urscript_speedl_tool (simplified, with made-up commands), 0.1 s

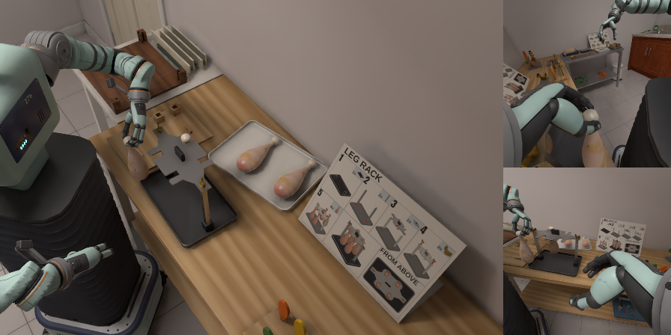R -372 953 533, -22 80 56, 93 0 37, 46, tips 12 10 105, 18 68 105, 4 69 105. L -365 1013 943, -49 80 -35, -58 0 81, 21, tips 12 -23 104, 18 -55 105, 3 -57 106. Base. Camera 1262, 0 77 64, 100 0 0

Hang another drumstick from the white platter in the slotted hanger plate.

right: speedl(in_tool([0.000, 0.000, 0.000, 0.00, 0.00, 0.00]), a=5)
right: rq_move(110)
right: set_thumb([0.000, 0.000, 0.000])
right: set_index([0.000, 0.000, 0.000])
right: set_middle([0.000, 0.000, 0.000])
left: speedl(in_tool([-0.005, -0.153, 0.013, 0.00, 0.00, 0.00]), a=5)
left: rq_move(235)
left: set_thumb([0.000, 0.000, 0.000])
left: set_index([0.000, 0.000, 0.000])
left: set_middle([0.000, 0.000, 0.000])
set_base([0.000, 0.000, 0.00])
